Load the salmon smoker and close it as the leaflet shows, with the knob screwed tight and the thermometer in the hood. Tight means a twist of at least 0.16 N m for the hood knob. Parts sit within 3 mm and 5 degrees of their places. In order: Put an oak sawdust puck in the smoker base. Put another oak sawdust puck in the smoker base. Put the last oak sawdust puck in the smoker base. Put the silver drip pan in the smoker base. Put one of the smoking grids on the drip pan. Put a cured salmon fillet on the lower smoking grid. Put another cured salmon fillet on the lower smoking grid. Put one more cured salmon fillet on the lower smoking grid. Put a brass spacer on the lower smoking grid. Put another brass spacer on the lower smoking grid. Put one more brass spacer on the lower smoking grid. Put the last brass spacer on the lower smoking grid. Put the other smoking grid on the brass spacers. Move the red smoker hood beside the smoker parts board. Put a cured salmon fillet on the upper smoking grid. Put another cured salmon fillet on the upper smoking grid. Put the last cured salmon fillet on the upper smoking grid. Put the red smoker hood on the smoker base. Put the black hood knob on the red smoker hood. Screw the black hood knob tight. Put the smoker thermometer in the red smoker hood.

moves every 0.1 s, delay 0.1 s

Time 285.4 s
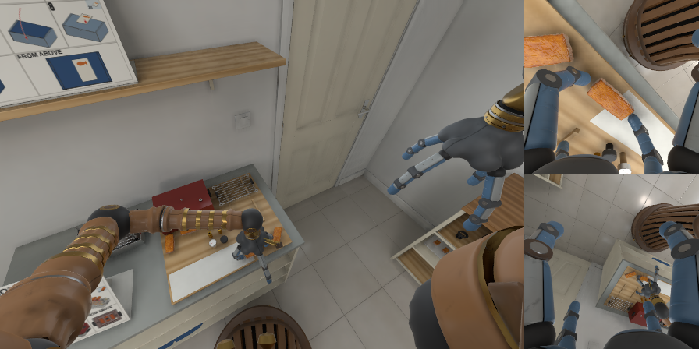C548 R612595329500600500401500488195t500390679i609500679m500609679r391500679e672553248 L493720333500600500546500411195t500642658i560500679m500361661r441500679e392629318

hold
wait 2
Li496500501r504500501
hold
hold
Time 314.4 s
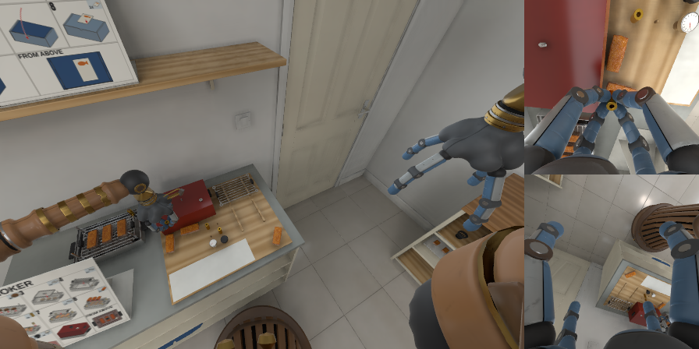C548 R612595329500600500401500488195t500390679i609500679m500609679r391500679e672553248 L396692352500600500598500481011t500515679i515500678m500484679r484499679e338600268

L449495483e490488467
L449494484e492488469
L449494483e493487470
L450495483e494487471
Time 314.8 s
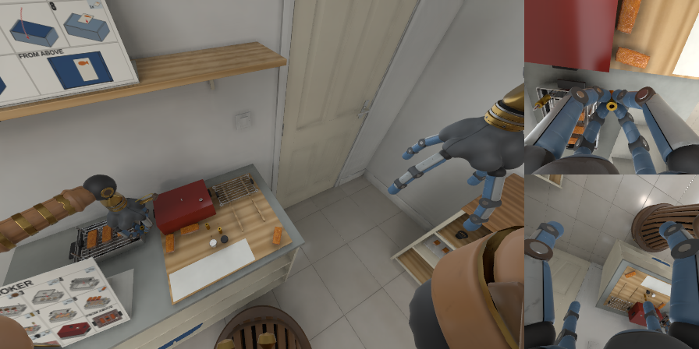C548 R612595329500600500401500488195t500390679i609500679m500609679r391500679e673553249 L374690345500600500598500481011t500515679i515500678m500485679r484499679e334594252

L450495483r518503490e496489473
L449494483e497489475
L449494483e498490477
L450494483e499492480
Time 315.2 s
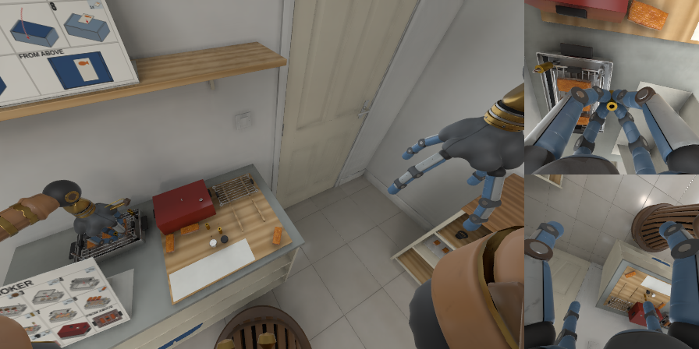C548 R612595329500600500401500488195t500390679i609500679m500609679r391500679e673553249 L351688338500600500598500481011t500515679i515500678m500485679r484500679e332589239

L450495483e499492482
L450495482e499492486
L450494482e500494487
L451496484e500495491
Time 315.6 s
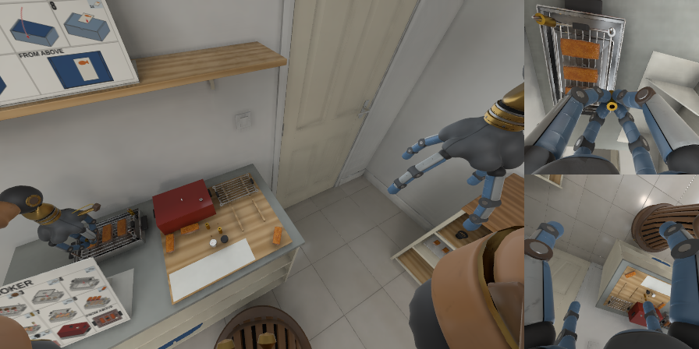C548 R612595329500600500401500488195t500390679i609500679m500609679r391500679e673553249 L328686330500600500598499481011t500515679i515500678m500485679r484500679e331585230

L454502485e501500493
L465509487e501505498
L482516493e502509500
L495515497e501509504
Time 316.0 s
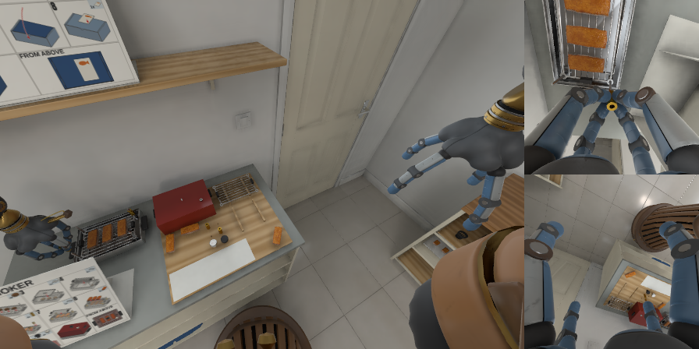C548 R612595329500600500401500488195t500390679i609500679m500609679r391500679e673553249 L308687324501600500598499481011t500515679i515500678m500485679r484500679e332585227

L500506499e500502503
hold
hold
hold
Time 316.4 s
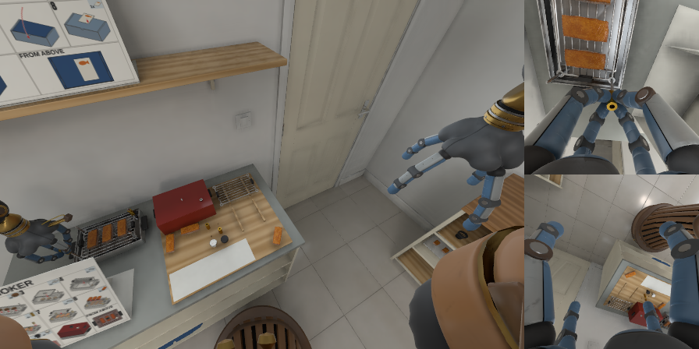C548 R612595329500600500401500488195t500390679i609500679m500609679r391500679e673553249 L307691323500600500598500481011t500515679i515500678m500485679r484500679e332587228

hold
hold
L502499500
Li485499492r519503489
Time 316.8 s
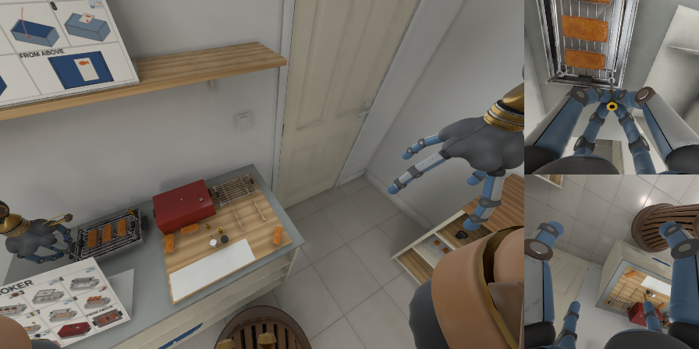C548 R612595329500600500401500488195t500390679i609500679m500609679r391500679e673553249 L307691323500600500598500482011t500515679i515500678m500485679r484500679e332587228

L502499499
hold
hold
L501500499
L501502499
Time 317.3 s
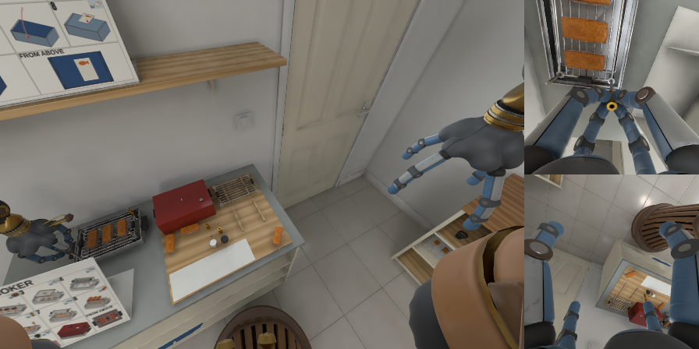C548 R612595329500600500401500488195t500390679i609500679m500609679r391500679e673553249 L307691324500600500598500481011t500515679i515500678m500485679r484500679e332587228

L501505500
L501507500
L501507499
L500507498501500500500
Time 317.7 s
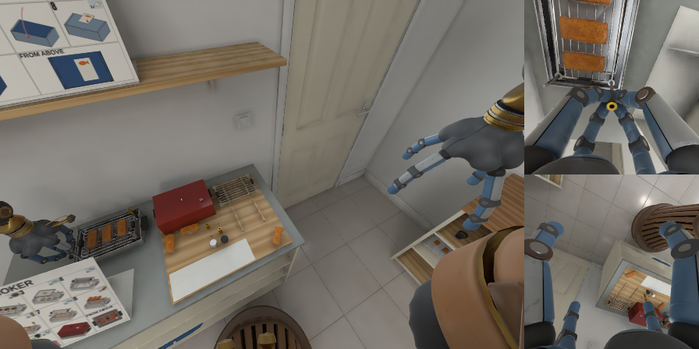C548 R612595329500600500401500488195t500390679i609500679m500609679r391500679e673553249 L307694324500600500598500482011t500515679i515500678m500485679r484500679e332589228

L500511499
L501516499
L502520499
L501520499e502510506
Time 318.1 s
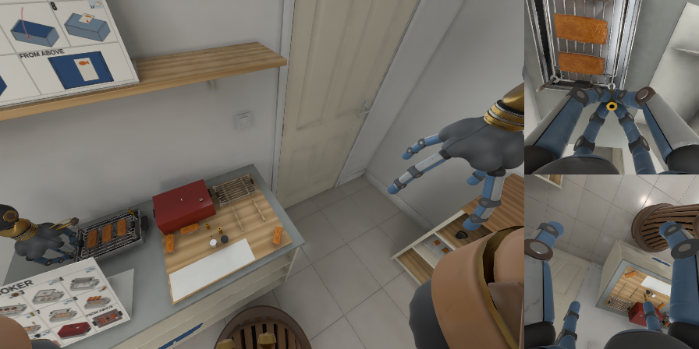C548 R612595329500600500401500488195t500390679i609500679m500609679r391500679e673553249 L307699324500600500598500481011t500515679i515500678m500485679r484500679e333593229

L500516499
L501511499
L501505499
Li484500491m497518490
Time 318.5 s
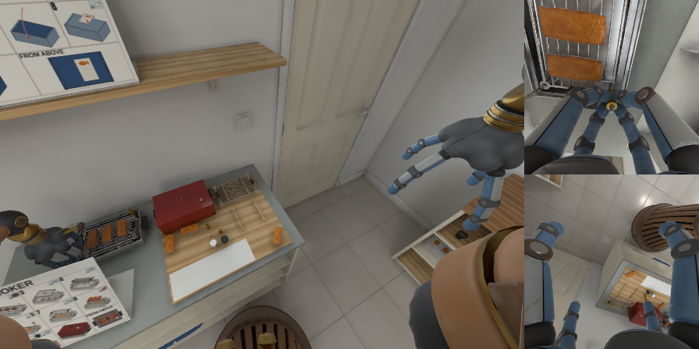C548 R612595329500600500401500488195t500390679i609500679m500609679r391500679e673553249 L307707323500600500598500482011t500515679i515500678m500485679r484500679e334597230

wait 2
Lt500490495i488500493m498513493r514502492
Lt500497499i496500498m499505498r505501498
Lt500501500i501500500m500499500r499500500
Lt500501500i501500500m500499500r499500500
L501500499t500502499i502500499m500498499r498500499
Lt500502499i502500499m500498499r498500499
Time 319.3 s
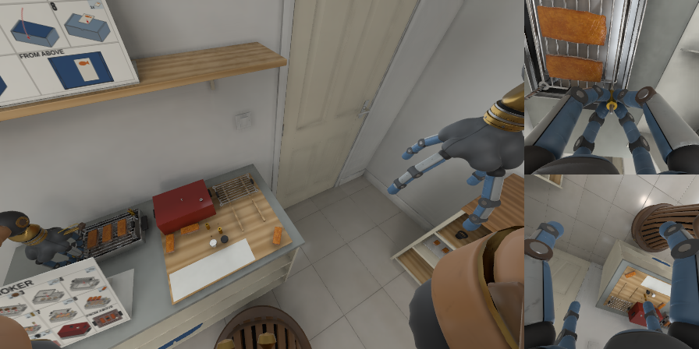C548 R612595329500600500401500488195t500390679i609500679m500609679r391500679e673553249 L307708324500600500598500482014t500517680i517500679m500483680r483500680e334597231

Lt500506500i506500500m500494500r494500500
Lt500507500i508500501m500493500r493500500
Li506500501
hold
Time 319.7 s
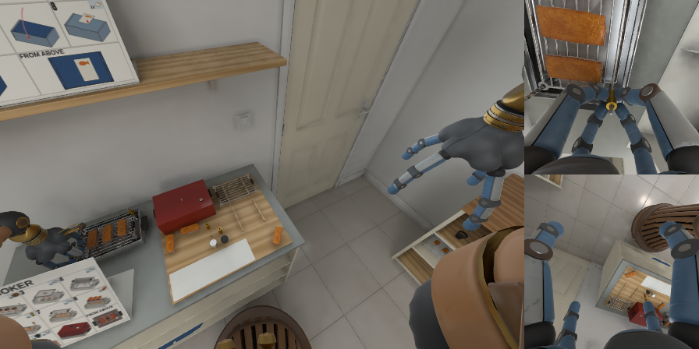C548 R612595329500600500401500488195t500390679i609500679m500609679r391500679e673553249 L307708324500600500598500482024t500522679i522500678m500478679r478500679e334597230

hold
hold
L501487500
L503474500
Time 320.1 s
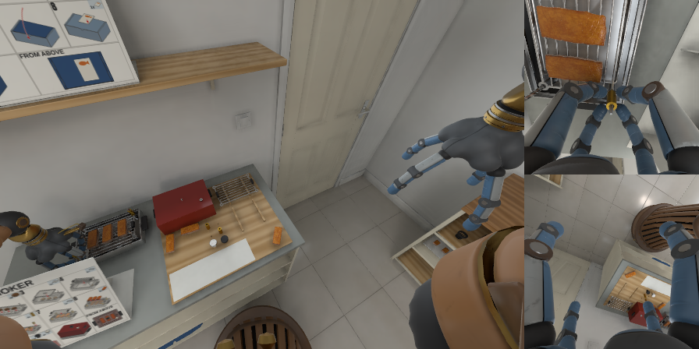C548 R612595329500600500401500488195t500390679i609500679m500609679r391500679e673553249 L308707324500600500598500482030t500525679i525500679m500475679r475500679e334597230

L513464502e495479496
L525462506e495477498
L537472510500501500500e496484503
L547486513499502499500
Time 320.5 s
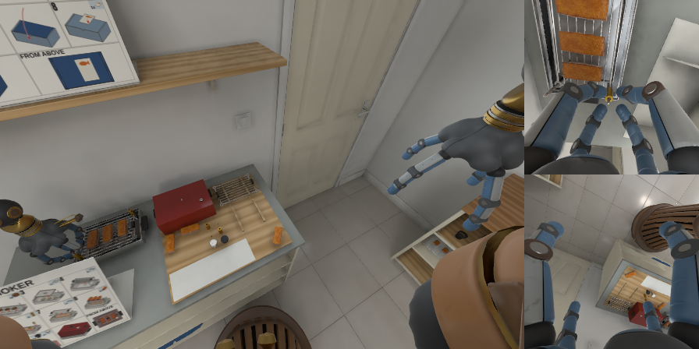C548 R612595329500600500401500488195t500390679i609500679m500609679r391500679e673553249 L315692326500600501598501481030t500525679i525500679m500475679r475500679e332589228

L551495515499502499500
L551499516e500504515
L552501515500502499500e500504518
L552500515e500504520
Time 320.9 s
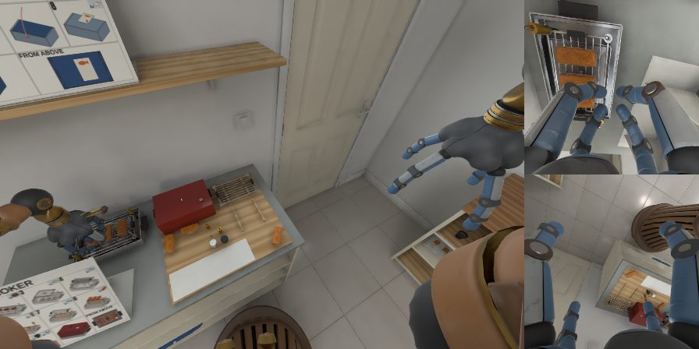C548 R612595329500600500401500488195t500390679i609500679m500609679r391500679e673553249 L337690333500600500598500479030t500525679i525500679m500475679r475500679e332588232

L552500515500501500500
L552500514500502500500
L552500514e503509526
L552500515500501499500e504508530
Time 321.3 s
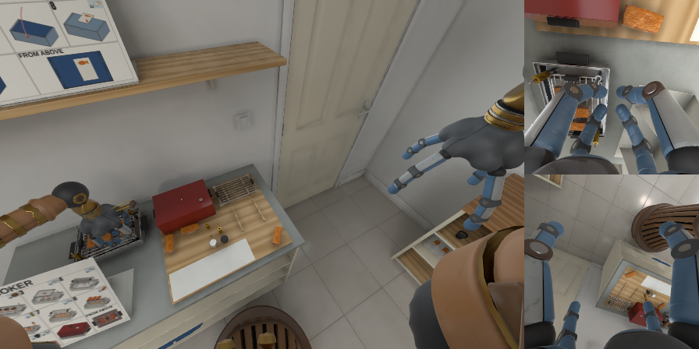C548 R612595329500600500401500488195t500390679i609500679m500609679r391500679e673553249 L360691340500600500597500476030t500525679i525500679m500475679r475500679e332591242

L551500515500502499500e505508532
L551500515e507510534
L552500514500502500500e509512535
L552500514e511512537
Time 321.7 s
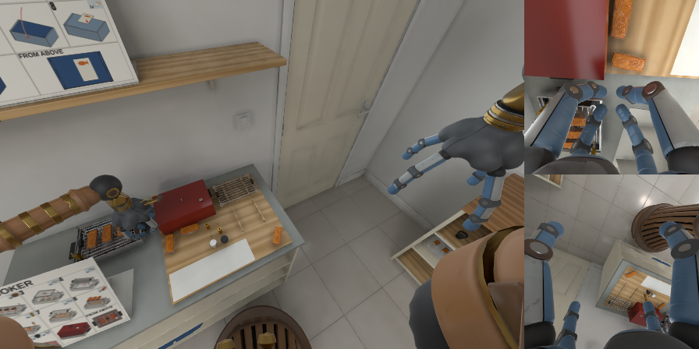C548 R612595329500600500401500488195t500390679i609500679m500609679r391500679e673553249 L387691347500600500597500474030t500525679i525500679m500475679r475500679e336597260

L551500515500501500500e512511538
L551500515500502499500e515512539
L551500515e518512540
L551500515501502500500e520511540
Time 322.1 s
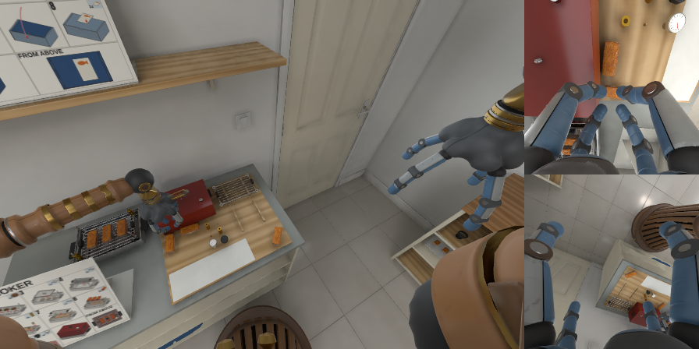C548 R612595329500600500401500488195t500390679i609500679m500609679r391500679e672553248 L409691355500600499596500472030t500525679i525500679m500475679r475500679e342601277

L551502514e523512540
L549506513e525514538
L541517511500501499500e525516532
L531528509e523519523
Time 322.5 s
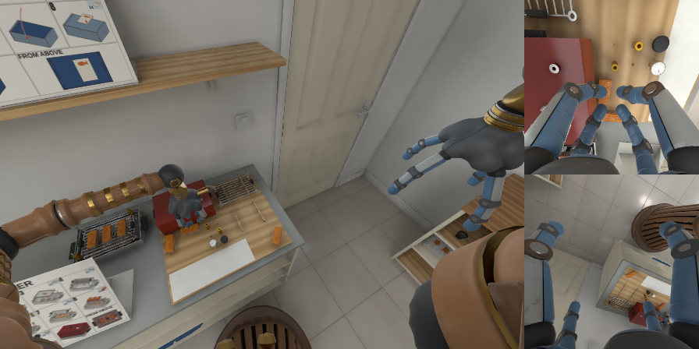C548 R612595329500600500401500488195t500390679i609500679m500609679r391500679e672553248 L429694360500600500595500470030t500525679i525500679m500475679r475500679e350606290

L517529505501501499500e516518511
L505523500e508513502
L500512498
hold
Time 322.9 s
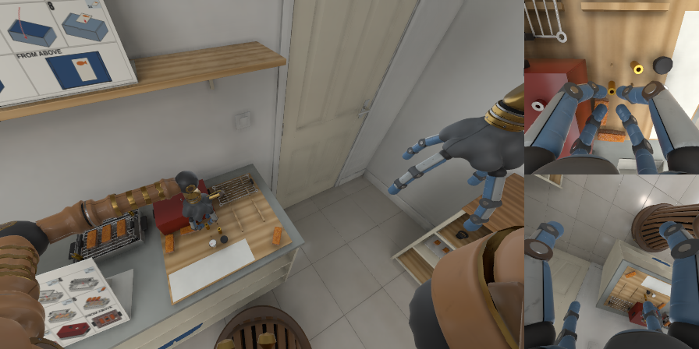C548 R612595329500600500401500488195t500390679i609500679m500609679r391500679e672553248 L435705362500600499595500469030t500525679i525500679m500475679r475500679e357612296

L498500499
hold
hold
hold
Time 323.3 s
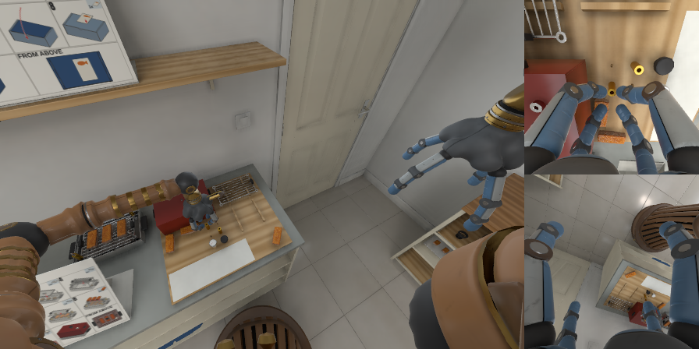C548 R612595329500600500401500488195t500390679i609500679m500609679r391500679e672553248 L435705362500600500595500469030t500525679i525500679m500475679r475500679e357613296

L498499499
L497499498
hold
hold
hold
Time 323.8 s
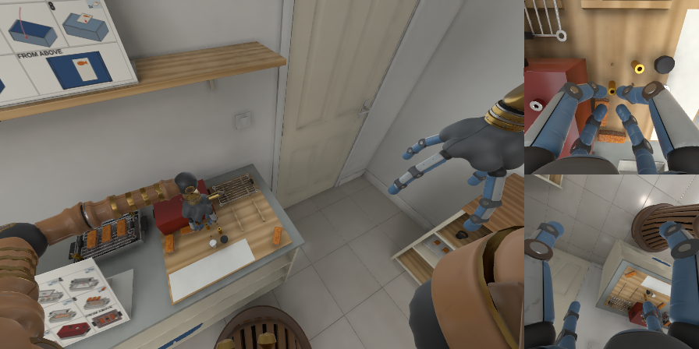C548 R612595329500600500401500488195t500390679i609500679m500609679r391500679e672553248 L435705362500600500595500469030t500525679i525500679m500475679r475500679e357613296

L500508499
L500516499
L500520499
L500519499
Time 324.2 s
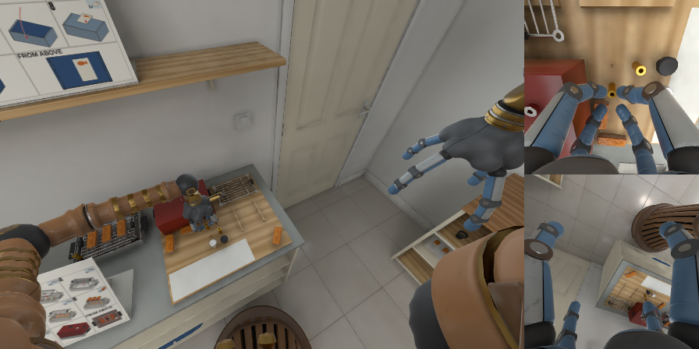C548 R612595329500600500401500488195t500390679i609500679m500609679r391500679e672553248 L435709362500600500595500469030t500525679i525500679m500475679r475500679e358615296

L499515499e505505502
L499511499
L499506499i500499500
L499502499500500500500
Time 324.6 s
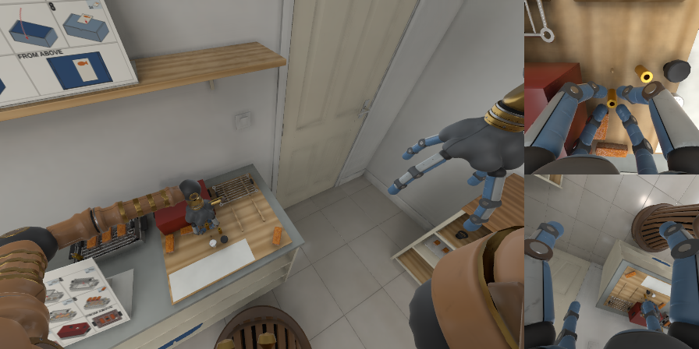C548 R612595329500600500401500488195t500390679i609500679m500609679r391500679e672553248 L435716362500600500595500469030t500525679i525501679m500475679r475500679e359618295

L499499499
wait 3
Lt500495500i495500500m500505500r505500500
hold
Lt500495500i494500500m500505500r505500500
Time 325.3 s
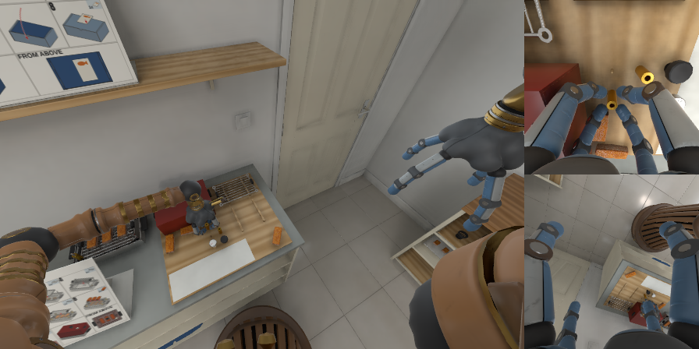C548 R612595329500600500401500488195t500390679i609500679m500609679r391500679e672553248 L435717362500600500595500469029t500524679i524500679m500476679r475500679e360618295

Lt500495500i494500500m500506500r506500500
Lt500495500i494500500m500506500r505500500
Lt500495500i494500500m500506500r506500500
Lt500499499i498500499m500502499r502500499
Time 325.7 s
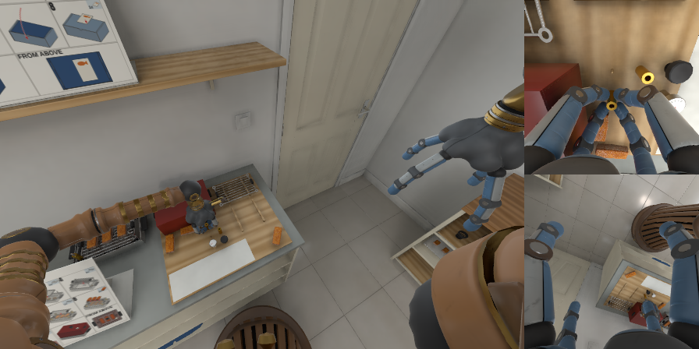C548 R612595329500600500401500488195t500390679i609500679m500609679r391500679e672553248 L435717362500600500595500469016t500518679i518500680m500482680r482500679e360618295

Lt500495497i492500495m500508495r508500495
Lt500490494i485500491m500515491r515500491
Lt500487493i481500489m500519489r519500489
L500493499r518500490
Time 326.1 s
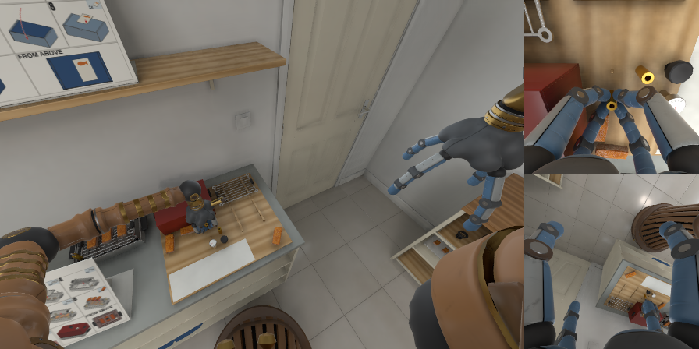C548 R612595329500600500401500488195t500390679i609500679m500609679r391500679e672553248 L435717362500600500595500469013t500516679i516500679m500484679r483500679e360618295

L500481499
L497467498m500517490e492484502
L493456498500501500500e488477502
L485451499e485474498
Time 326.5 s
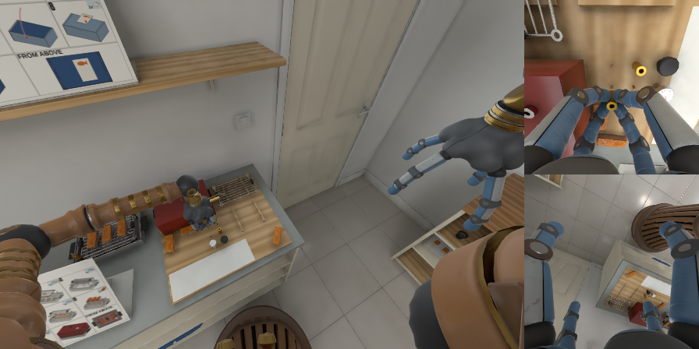C548 R612595329500600500401500488195t500390679i609500679m500609679r391500679e672553248 L434706362500600500595500469012t500516679i516500679m500484679r484500679e358615295

L475454497500502500500e481472491
L464462496499503500500e479473484
L455473496499503500500e479477478
L449484496499503500500e480483473
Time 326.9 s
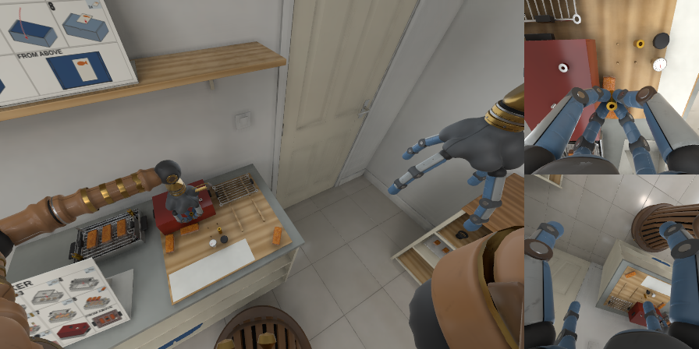C548 R612595329500600500401500488195t500390679i609500679m500609679r391500679e672553248 L422688361500600500594500466012t500516679i516500679m500484679r484500679e349603291

L446493496500503500500e482486471
L445498496500504500500e483487470
L445500495499504500500e486489473
L446501495500503500500e489491475
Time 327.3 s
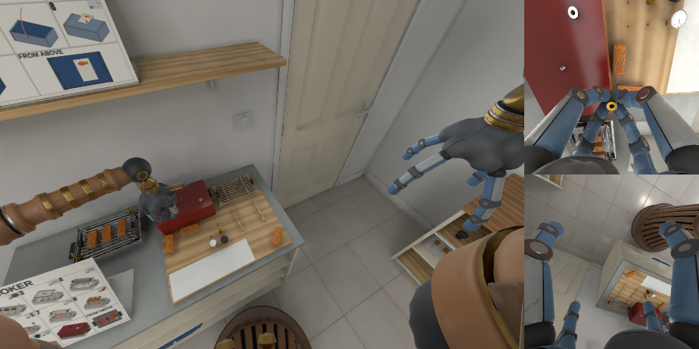C548 R612595329500600500401500488195t500390679i609500679m500609679r391500679e672553248 L399685360500600500592500460012t500516679i516500679m500484679r484500679e340596277

L446501495500503501500e490491476
L446501495500504501500e492492478
L446500495500504500500e493492480
L446500495500503500500e494493482
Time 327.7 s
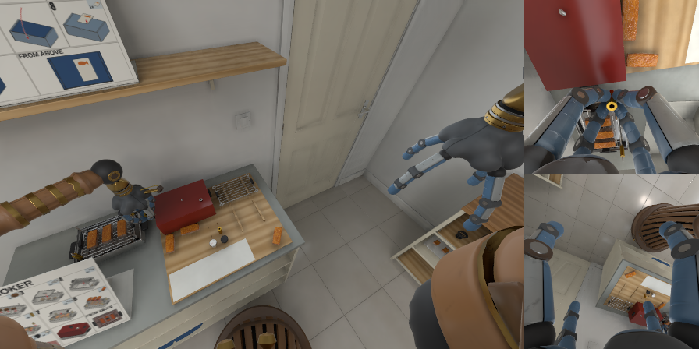C548 R612595329500600500401500488195t500390679i609500679m500609679r391500679e673553248 L375686358500600500589500455012t500516679i516500679m500484679r484500679e336592265

L446501496500503501500e496496486
L447501496500504501500e497496488
L447500495500504501500t500488493r517501490e497495489
L447500495501504501500e498497493
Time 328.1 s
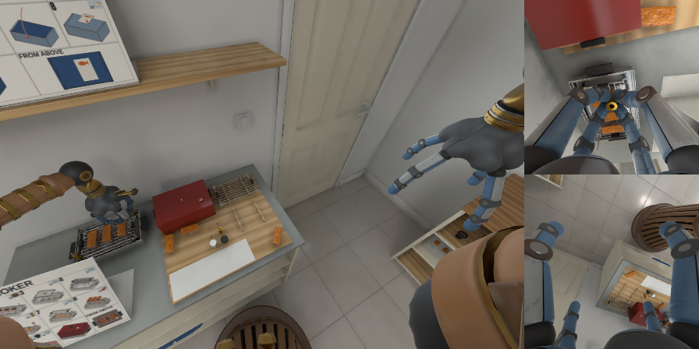C548 R612595329500600500401500488195t500390679i609500679m500609679r391500679e673553248 L347687356500600499586499449012t500516679i516500679m500484679r484500679e333589257

L446500496501503501500e499498495
L446500495500503501500e499497498
L447501495500504501500e500500500
L447500495500504501500e501501503
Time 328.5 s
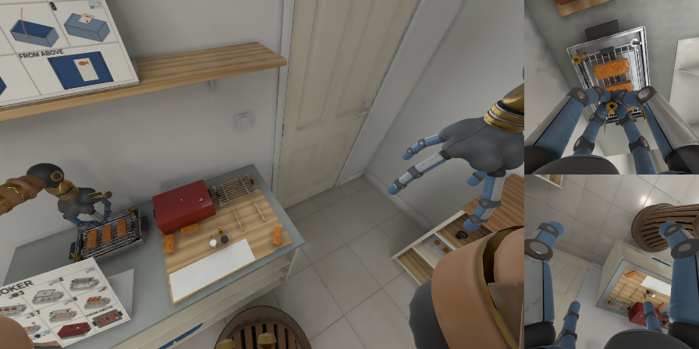C548 R612595329500600500401500488195t500390679i609500679m500609679r391500679e673553248 L326687355500600500584500445012t500516679i516500679m500484679r484500679e333588255

L447500495500503501500e501499508
L448501496501503501500e501501512
L450500496501504501500e503504512
L459502496500503501500e504504514
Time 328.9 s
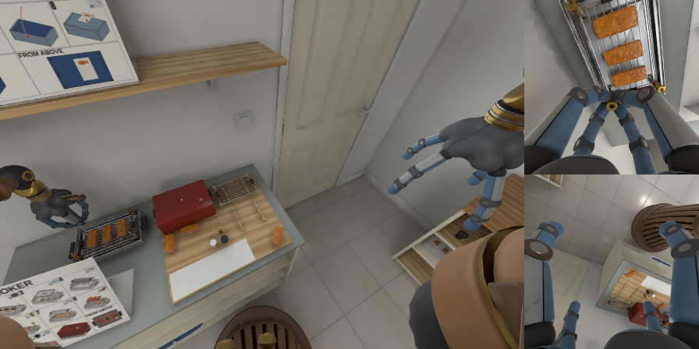C548 R612595329500600500401500488195t500390679i609500679m500609679r391500679e673553248 L302688353501600500580499440012t500516679i516500679m500484679r484500679e333588257

L475508497e504505514
L488509498500501501500
L497504499
hold
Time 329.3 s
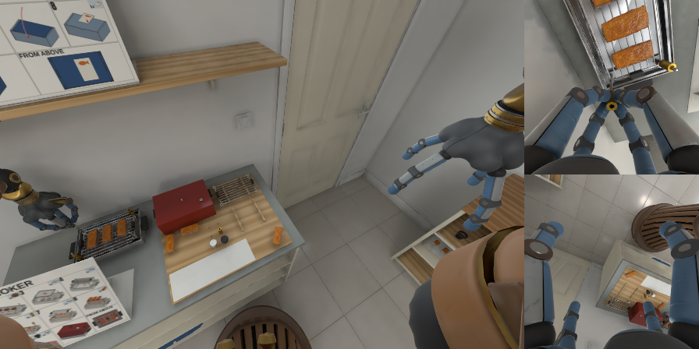C548 R612595329500600500401500488195t500390679i609500679m500609679r391500679e673553248 L292692353501600500579499438012t500516679i516500679m500484679r484500679e335591262

hold
hold
hold
hold
L503498500
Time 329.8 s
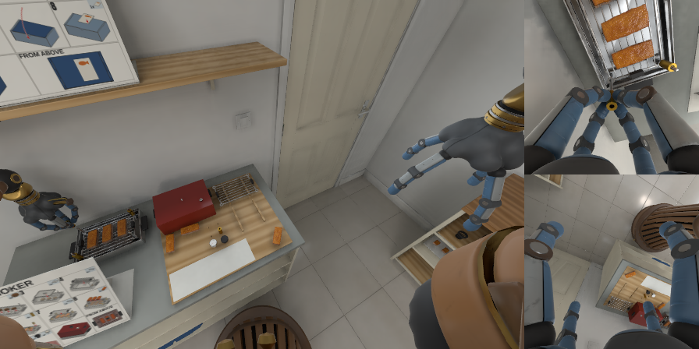C548 R612595329500600500401500488195t500390679i609500679m500609679r391500679e673553248 L292691353500600500579500438012t500516679i516500679m500484679r484500679e335591262

Li482501489
hold
hold
L501500499
